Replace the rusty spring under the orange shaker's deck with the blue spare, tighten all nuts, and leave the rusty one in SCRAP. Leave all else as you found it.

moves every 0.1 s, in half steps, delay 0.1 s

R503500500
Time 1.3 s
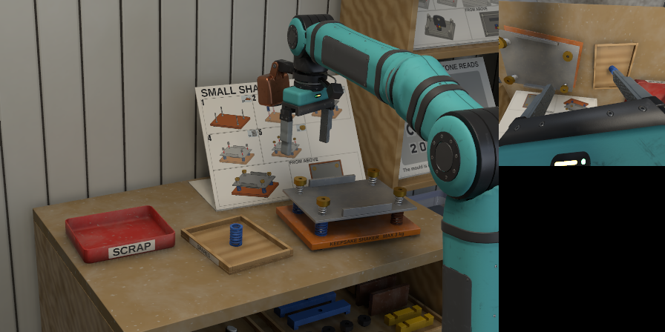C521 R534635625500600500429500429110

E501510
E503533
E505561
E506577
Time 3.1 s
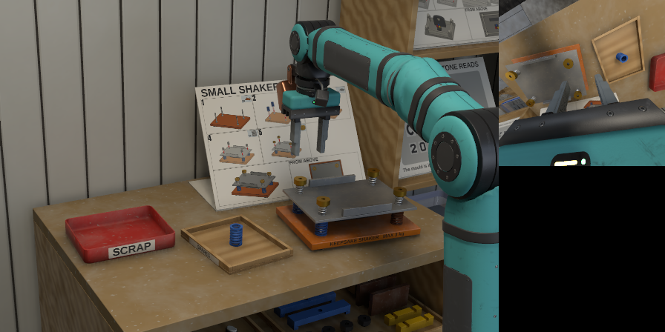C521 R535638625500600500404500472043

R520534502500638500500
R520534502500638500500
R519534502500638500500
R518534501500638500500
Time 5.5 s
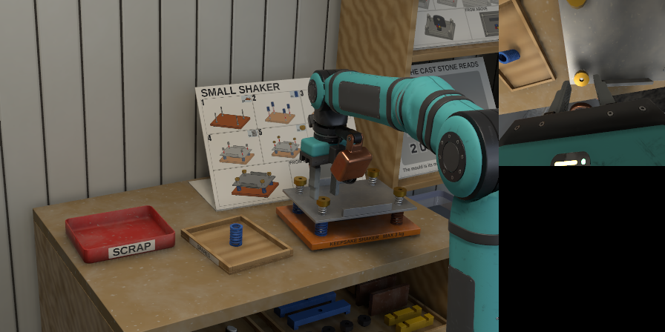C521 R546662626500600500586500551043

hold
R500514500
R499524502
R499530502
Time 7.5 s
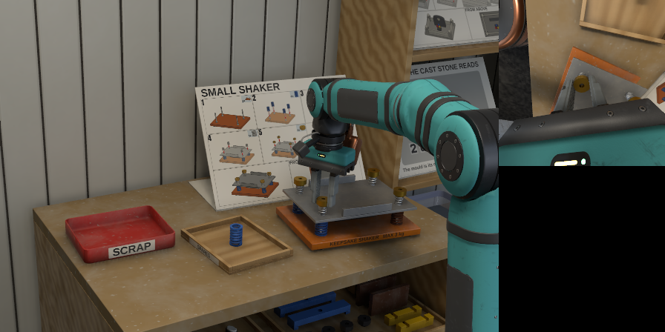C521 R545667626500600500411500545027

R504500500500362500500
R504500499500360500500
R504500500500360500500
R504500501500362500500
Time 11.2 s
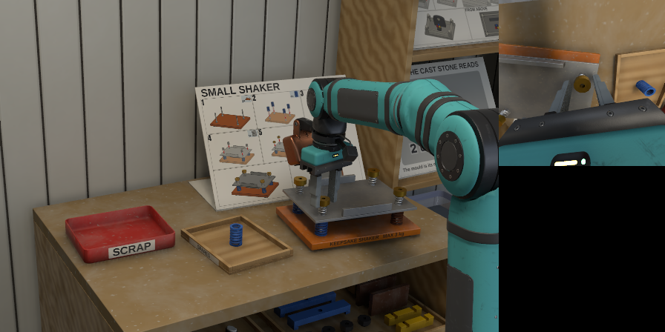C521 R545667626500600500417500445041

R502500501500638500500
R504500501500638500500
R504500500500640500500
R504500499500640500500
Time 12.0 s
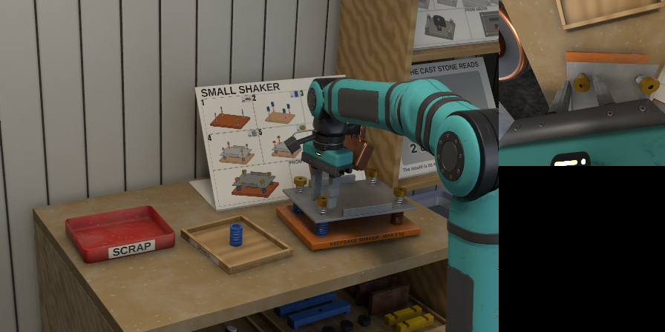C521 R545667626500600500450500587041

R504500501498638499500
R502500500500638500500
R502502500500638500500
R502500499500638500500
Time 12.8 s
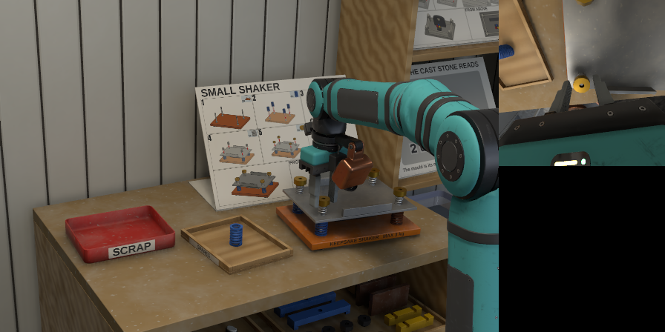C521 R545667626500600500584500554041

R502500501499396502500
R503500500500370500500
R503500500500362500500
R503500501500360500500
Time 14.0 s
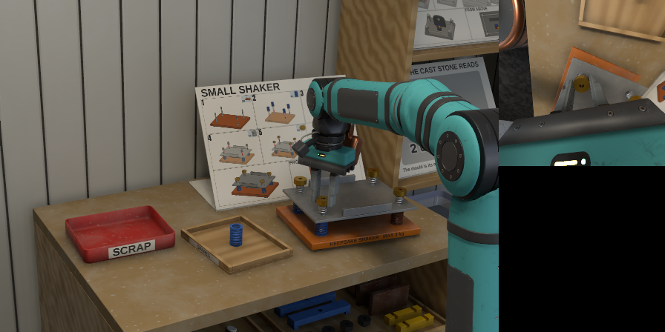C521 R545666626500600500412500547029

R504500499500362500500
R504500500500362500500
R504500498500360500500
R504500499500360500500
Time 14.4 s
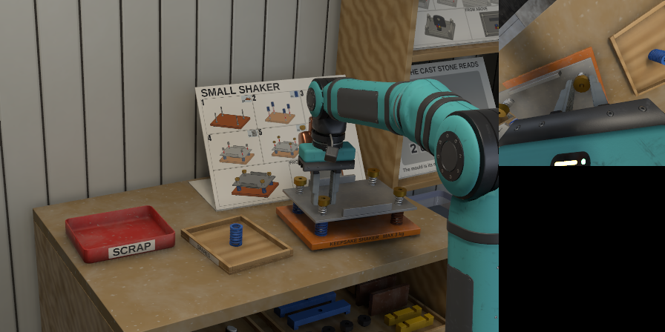C521 R545666626500600500405500468029

R503500499500362500500
R503500500500362500500
R504500499500362500500
R504500500500362500500
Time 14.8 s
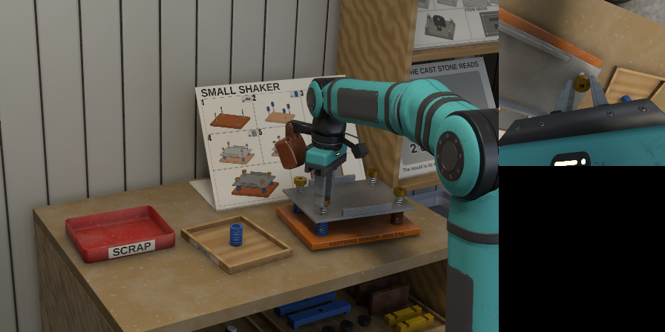C521 R545666626500600500458500409029

R504500499500362500500
R504500500500362500500
R504500501500362500500
R504500500500362500500
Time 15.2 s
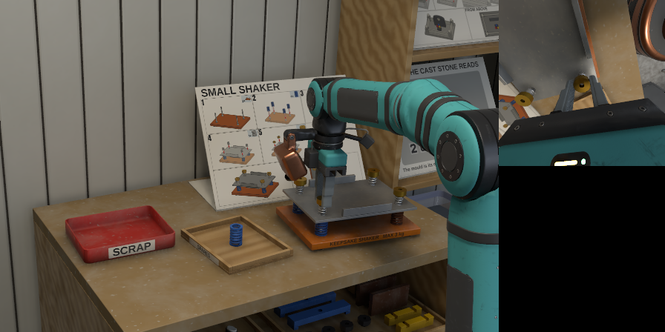C521 R545666626500600500538500407029

R504500501500362500500
R504500501500362500500
R503500501500364500500
R504500500500398500500
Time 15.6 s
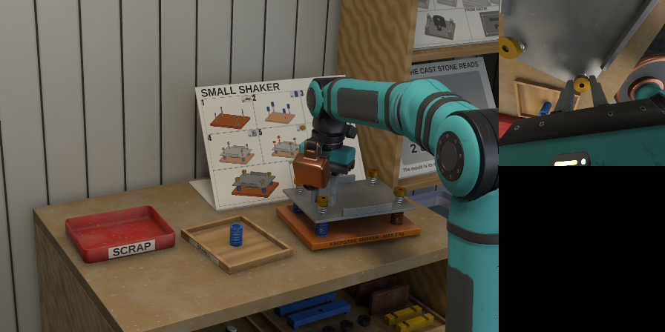C521 R545666626500600500593500464029

R504500501500442500500
hold
hold
hold
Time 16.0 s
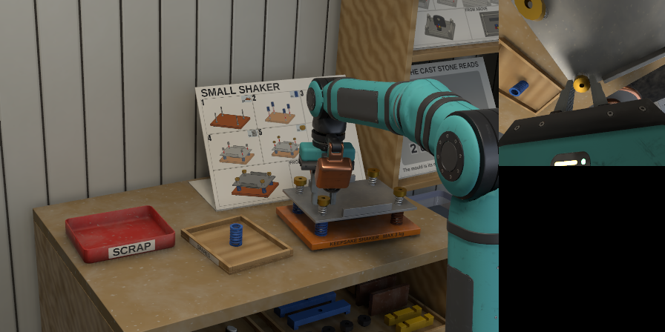C521 R545666626500600500600500509029

R504500500500546500512
R504500500500590500500
R502500500500628500500
R502500500500638500500
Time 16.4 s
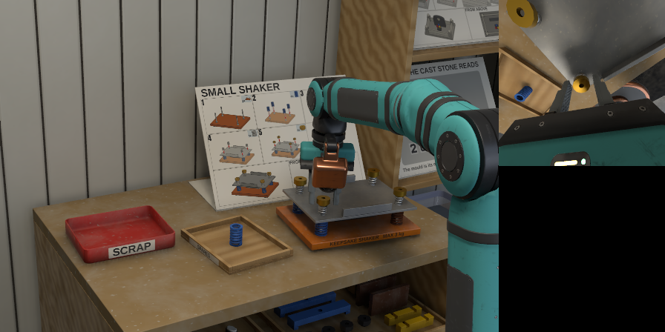C521 R546666626500600500599500488041

R502500499500640500500
R503500501500638500500
R503500500501638501500
R503500500502638501500
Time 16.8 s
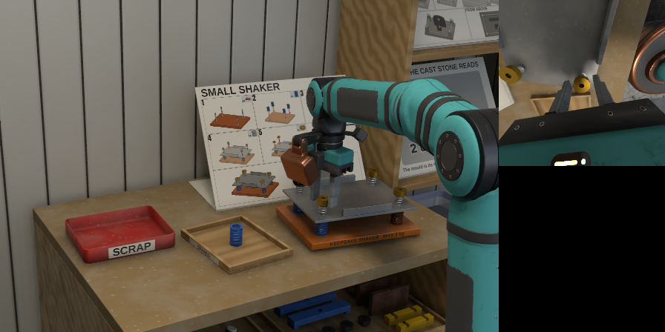C521 R545666626500600500560499420041

R503500499502638501500
R504500501500638500500
R504502500500638500500
R504502501500638500500
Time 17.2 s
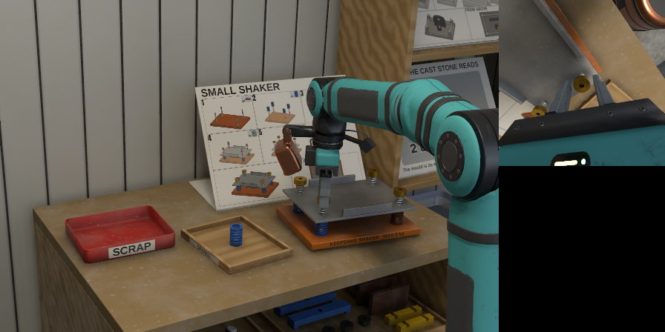C521 R545666626500600500483500401041

R502500499500638500500
R502500499500638500500
R503500500500638500500
R503500499500638500500
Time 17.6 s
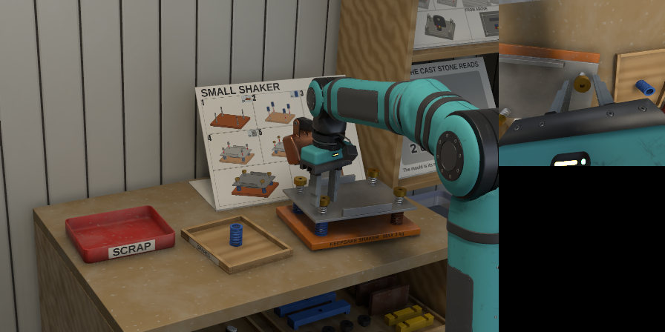C521 R545666626500600499417500445041

R504500501500638500500
R502500500500638500500
R502500500500638500500
R502500500500638500500
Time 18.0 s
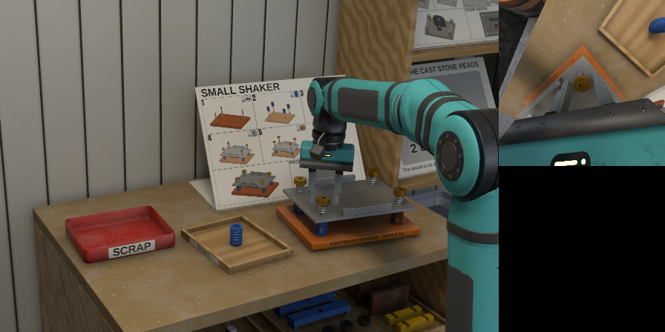C521 R545666626500600499403500523041

R504500498499638498500
R503502500499638498500
R503502500500638500500
R502500501500638500500
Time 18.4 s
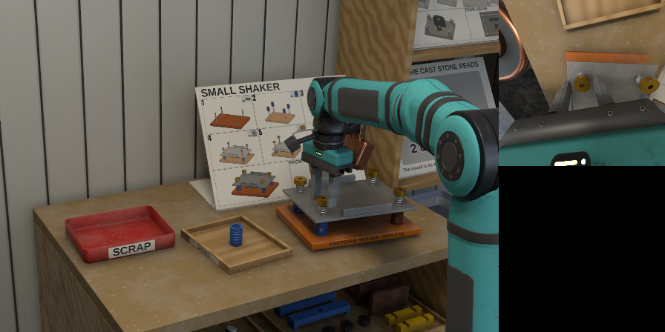C521 R545666626500600499450500586041

R504500499500638500500
R504500500500640500500
R504502500500640500500
R502500499500638500500
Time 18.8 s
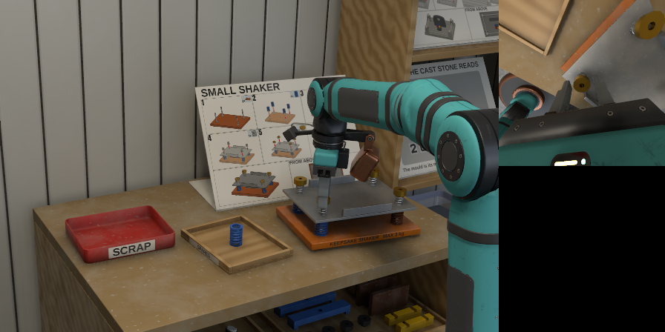C521 R545666626500600500529500596041

R503500501500618500500
R503500500498574501500
R503500500497512500460
R503500499498444499500
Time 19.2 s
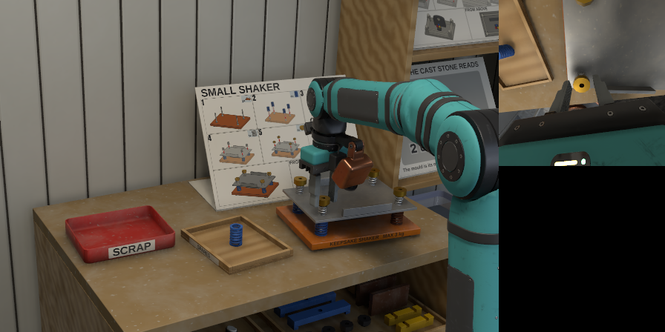C521 R545666626500600500584500554041

R502500501500396500500
R502500501500370500500
R503500500501362501500
R503500501500360500500
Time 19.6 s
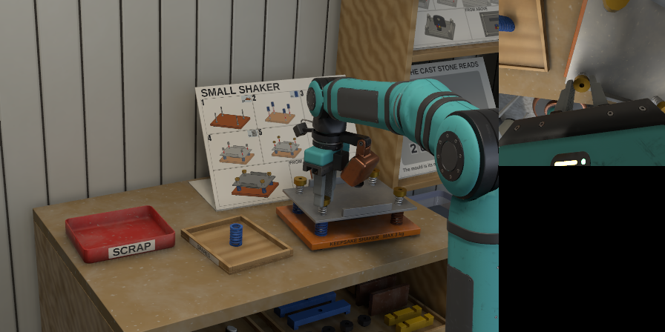C521 R545666626500600500552500585028

R503500501501362502500
R502500500500362500500
R502500500500362502500
R502500501500362500500
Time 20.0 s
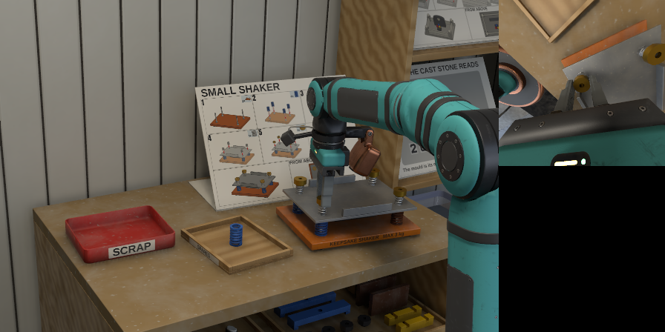C521 R545666626500600500474500596028

R503500499499362502500
R503500500500362500500
R503500500500362500500
R504500498500362500500
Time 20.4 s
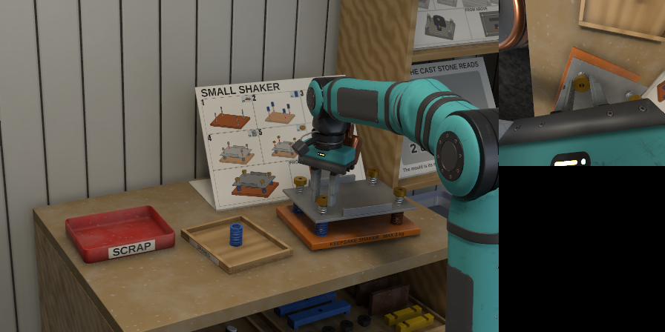C521 R545666626500600500412500547028

R504500499500362500500
R504500500500360500500
R504500498500360500500
R504500499499362502500
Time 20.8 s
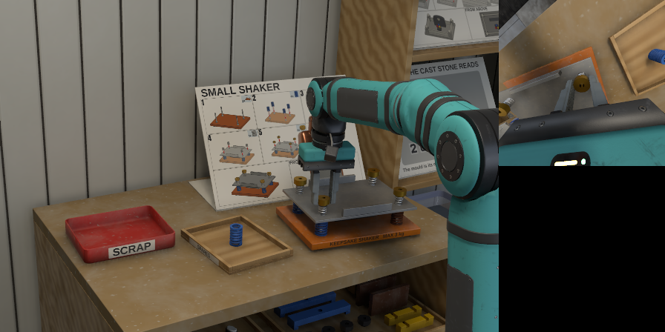C521 R545666626500600500405500468028

R503500499499362502500
R504500498500362500500
R504500499500362500500
R504500500500362500500
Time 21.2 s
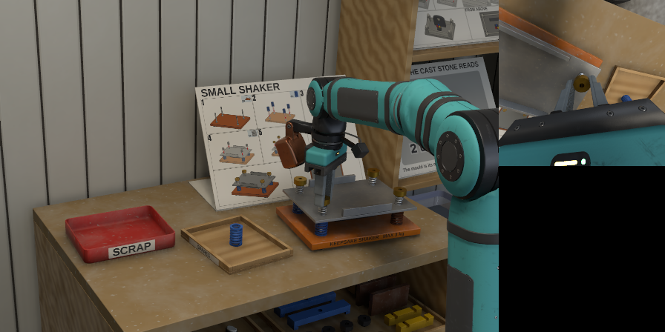C521 R545666626500600500458500409028

R504500499500362500500
R504500500500362500500
R504500501500362500500
R504500500500362500500
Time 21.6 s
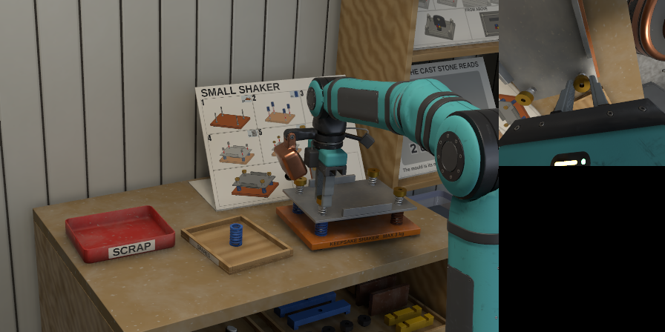C521 R545666626500600500538500407028

R504500501500360500500
R504500501500360500500
R504500502500364500500
R504500500500398500500
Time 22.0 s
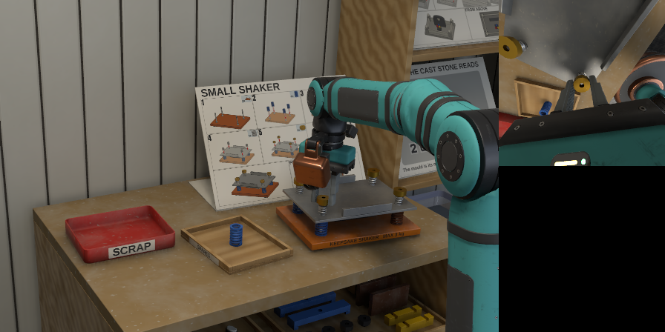C521 R545666626500600500593500464028

hold
R504500502500480500500
hold
hold
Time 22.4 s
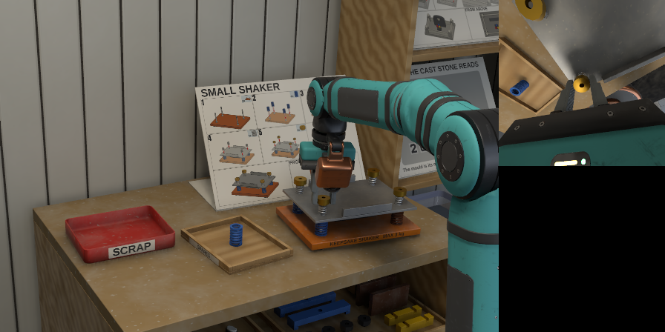C521 R545666626500600500600500508028

R504500500500546500513
R504500500500592500500
R504500500500630500500
R502500500500638500500
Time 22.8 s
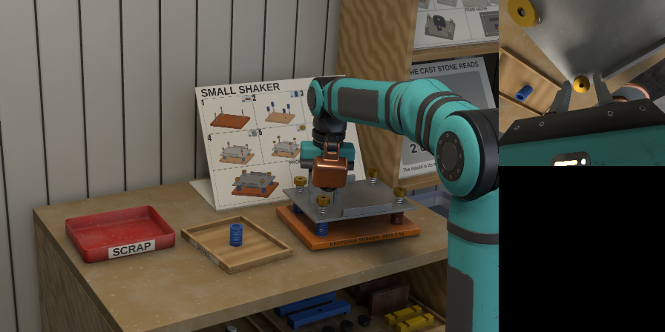C521 R545666626500600500599500488041

R502500499500638500500
R503500501500638500500
R503500500500638500500
R503500500500638500500
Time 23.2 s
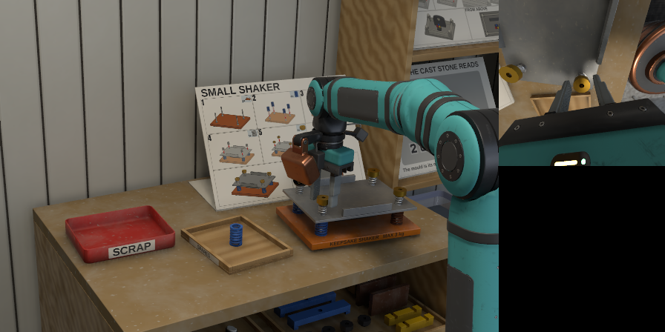C521 R545666626500600500560500420041

R503500499500638500500
R502500500500638500500
R502500500500638500500
R502502502500638500500
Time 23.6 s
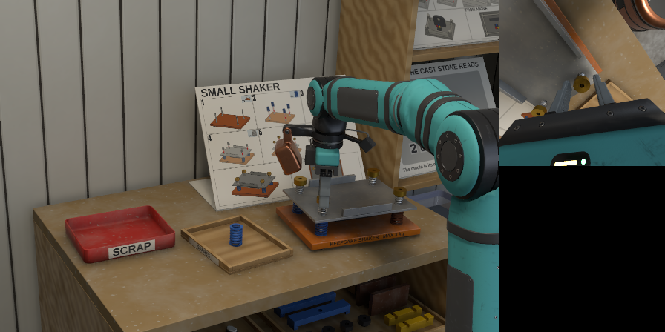C521 R545666626500600499483499401041

R504502500502638499500
R504500499502638499500
R503500500501638499500
R503500499500638500500
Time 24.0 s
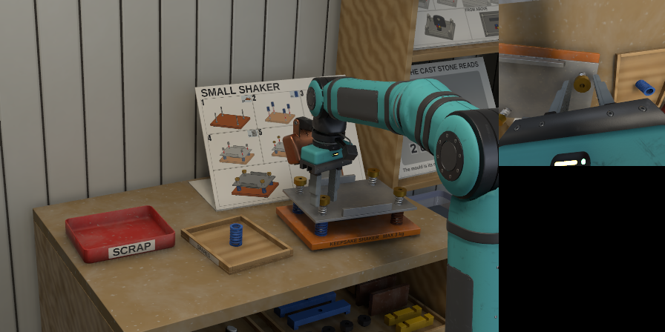C521 R545666626500600500417500445041

R502500501500638500500
R502500500500638500500
R502500500500638500500
R502500500500638500500
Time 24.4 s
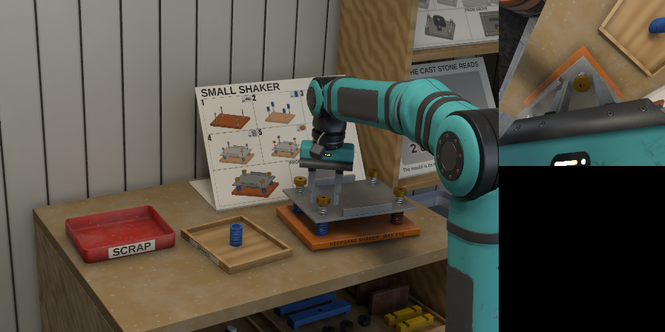C521 R545666626500600500403500523041

R504500500500640500500
R504500499500640500500
R503500500500638500500
R503502499500638500500
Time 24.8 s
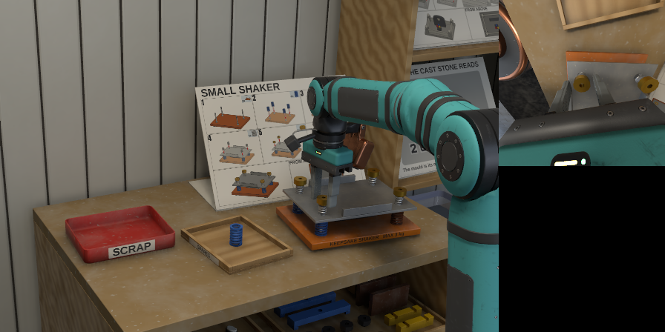C521 R545666626500600500450500587041

R502500501500638500500
R504502500500638500500
R502500500500638500500
R502500499498638501500
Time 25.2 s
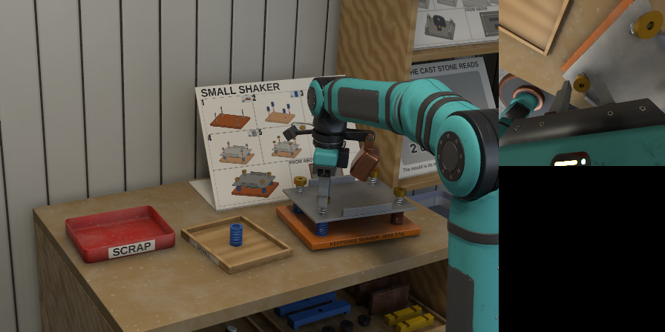C521 R545666626500600500529500596041

R503500501498618501500
R503500500498576501500
R504502501500512500460
R503500499500444500500
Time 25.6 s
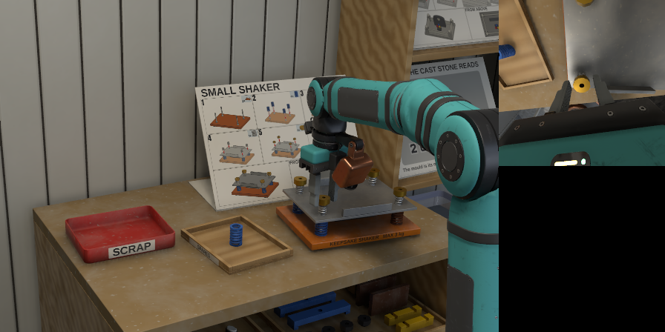C521 R545666626500600500584500554041

R503500499500394500500
R503500500500370500500
R503500500500362500500
R503500501500362500500
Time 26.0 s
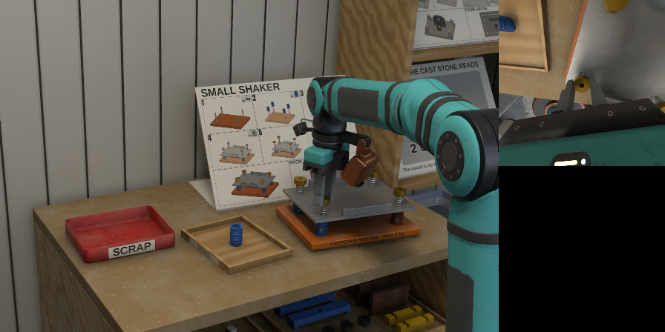C521 R545666626500600500552500585027

R504500501500362500500
R504500499500362500500
R504500500500362500500
R504500501500362500500
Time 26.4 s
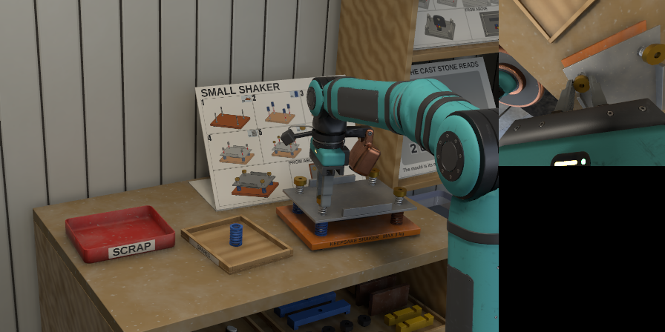C521 R545666626500600500474500596027

R504500500500362500500
R503500500500362500500
R503500500500360500500
R503500501500360500500
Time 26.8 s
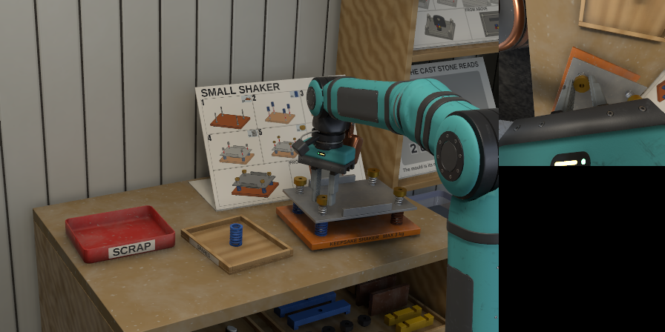C521 R545666626500600500412500547027

R504500501500362500500
R504500500500362500500
R504500501500362500500
R504500499499362502500
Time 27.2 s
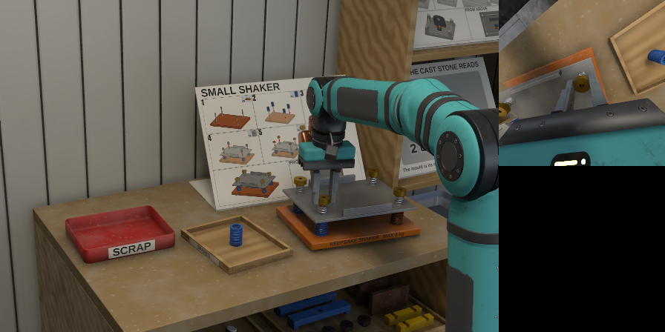C521 R545666626500600500405500468027

R504500500499362502500
R503500500500362500500
R503500500500362500500
R504500500500362500500
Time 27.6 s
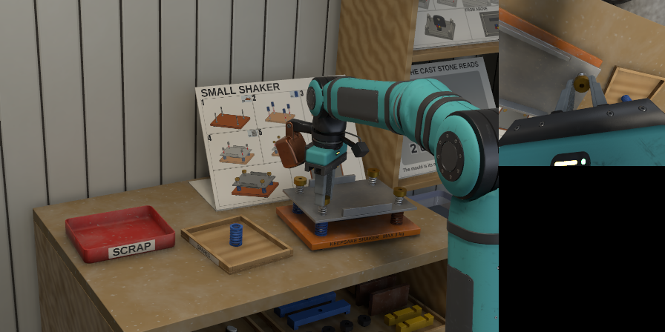C521 R545666626500600500458500409027

R504500499498362500500
R504500500500360500500
R504500501500360500500
R504500500500362500500
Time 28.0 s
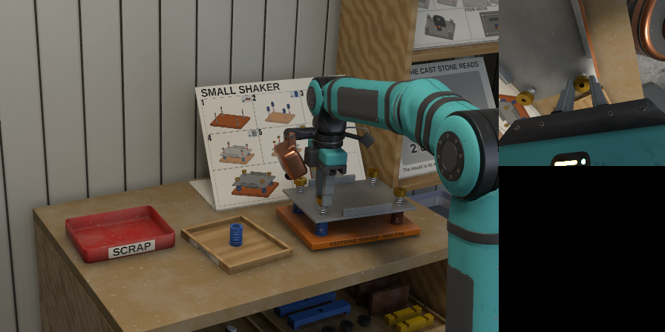C521 R545666626500600500538500407027

R504500501500362500500
R503500500500362500500
R503500501500364500500
R504500500500398500500
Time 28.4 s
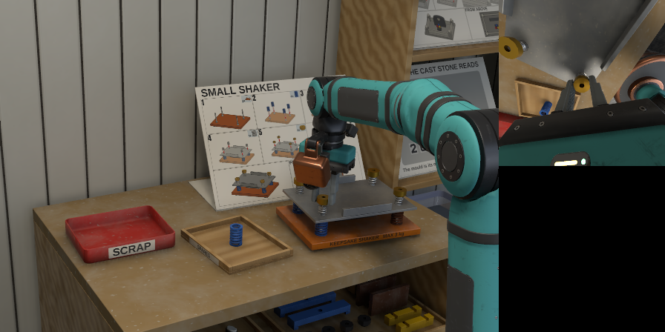C521 R545666626500600500593500464027

R504500499500442500500
R504500500
hold
hold
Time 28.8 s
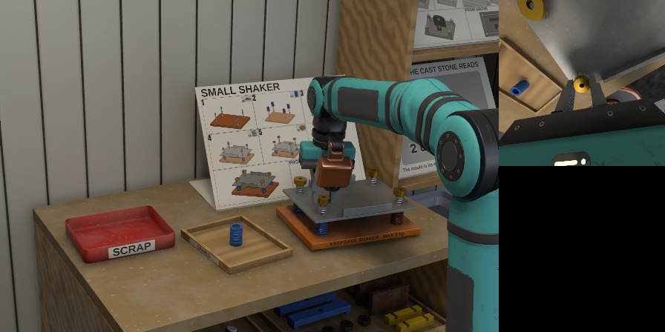C521 R545666626500600500600500509027

R504500500500546500514
R504500500500592500500
R504500500500630500500
R502500500500640500500
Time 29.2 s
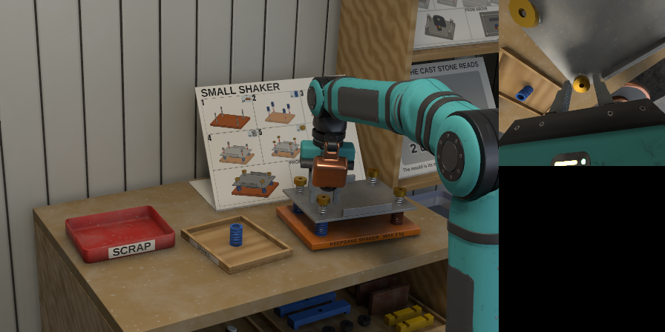C521 R545666626500600500599500488041

R502500499500640500500
R503500501500640500500
R503500500499640501500
R503500500499640502500
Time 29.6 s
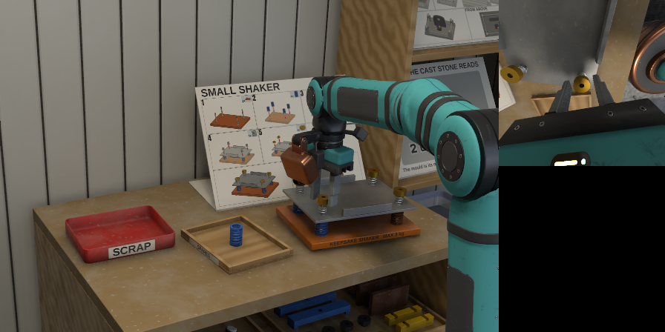C521 R545666626501600500559500419041

R503500499500640500500
R502500500500640500500
R502500500502640500500
R502502502502640500500
